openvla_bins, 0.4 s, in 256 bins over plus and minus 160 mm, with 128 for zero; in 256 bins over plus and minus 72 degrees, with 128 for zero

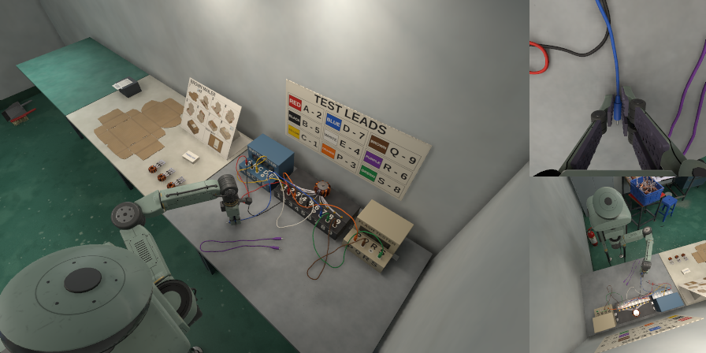R -132 193 1282, 4 64 77, 17 75 -64, 10. Base. Camera 1122, -4 -64 -77

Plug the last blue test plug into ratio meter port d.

128 112 110 137 143 135 0 128 128 128
